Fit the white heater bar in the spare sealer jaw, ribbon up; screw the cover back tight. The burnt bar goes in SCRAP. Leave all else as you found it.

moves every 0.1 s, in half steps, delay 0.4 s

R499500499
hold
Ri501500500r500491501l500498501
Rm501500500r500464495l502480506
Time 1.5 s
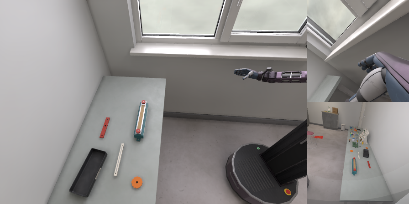C552 R646699463403509478479512597081t513490603i518589604m503590605r489590602l476588586e740663416

Ri502500500m502500500r502446473l505455497
Rr502455456l506447474
Rl504465460
hold
Rl500501485
Rr500500498l500501496
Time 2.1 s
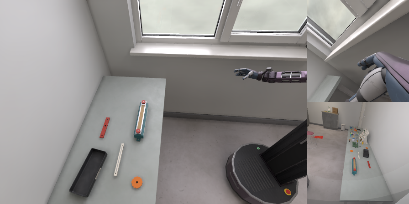C552 R646699463403509478479512597081t513490603i519589604m505590605r491537579l480545584e740663416

R495498494r500500496l500500498
R480498486499496501500
R452498470496492504500r500500498
R421494450491486508500r500500499
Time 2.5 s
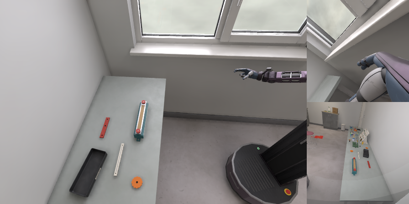C552 R646699463403509478479512597081t513489603i520589604m505590605r491533559l482533552e740663416

R391488429487480509500
R365478406484474512500
R346464383484468512500
R333444359485460513500
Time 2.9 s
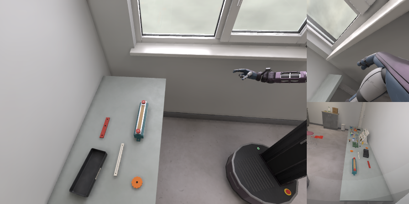C552 R640699460404506474475514596081t513489603i520589604m505590605r491533556l482533550e736665417

R334424340487454512500
R340404321489448512500
R357390308495442510500
R383378304505440509500
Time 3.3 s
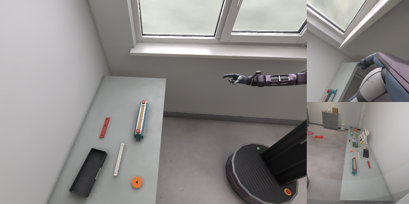C552 R610692437411493454454521586081t513489603i520589604m505590605r491533556l482533550e720671420

R414376306514438506500e359456543
R445380316521438505500e365442541
R475392334528440502500
R499408358537444499500
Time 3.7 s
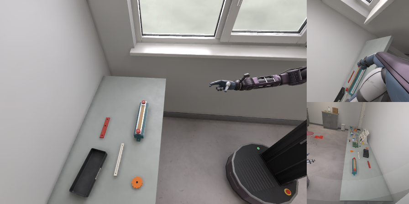C552 R585674406431485430428521566081t513489603i520589604m505590605r491533556l482533550e694671427

R517430390543452497500
R530450419547458495500
R537466448548464494500
R540480475548470494500e461392540
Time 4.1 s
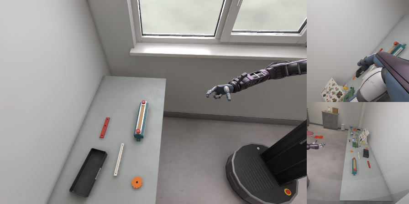C552 R576651368468498405406510532081t513489603i520589604m505590605r491533556l482533550e670659433

R538492498546478491500e478398538
R539500516543484491500e491406535
R537504526539488489500e503424530
R534504532533492489500e511438528
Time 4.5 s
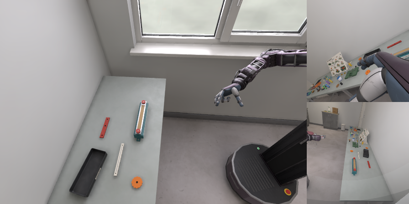C552 R582645356492529405401507511081t513489603i520589604m505590605r491533556l482533550e658640441

R529504533526496490500e516450524
R524504530519498491500e515456519
R519504524515498492500
R512502516512498495500
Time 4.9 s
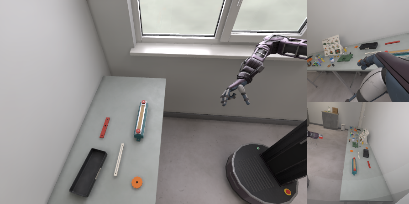C552 R589646361502553415401512505081t513489603i520589604m505590605r491533556l482533550e658625447

R508502506
hold
R503500497500500500500
R500498497
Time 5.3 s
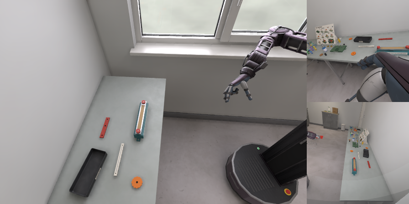C552 R593647367506561421401516505081t513489603i520589604m505590605r491533556l482533550e660618449

hold
R500500497
R501506499
R503516497e501512501
R503528497e501526501
R500538497e501540501
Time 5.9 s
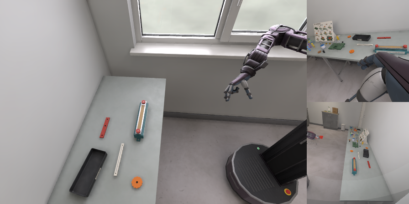C552 R593647367506562422402516505081t513489603i520589604m505590605r491533556l482533550e660618450

R500546497e500546500
R500558497e500552500
R501560499e503554500
R501550499e503546500
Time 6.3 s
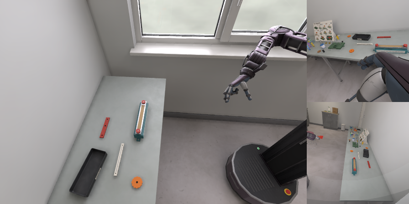C552 R593652367506562422401516505081t513489603i520589604m505590605r491533556l482533550e660623450

R503538497e501538501
R502538496e501538501
R500538497e501540501
R501538499e501538501
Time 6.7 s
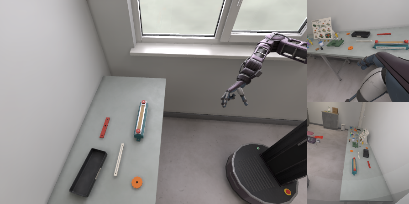C552 R593662367506562422402517505081t513489603i520589604m505590605r491533556l482533550e660633449

R501544499e501544501
R501548499e501548501
R500550497e500550500
R500548497e501548501
